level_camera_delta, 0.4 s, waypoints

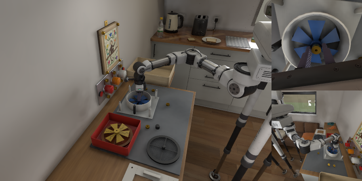R 19 727 968, -1 100 0, -3 0 100, 30. Base. Camera 798, 0 57 82, 100 0 0

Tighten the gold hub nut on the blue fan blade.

R500501500501500499471 B500500500
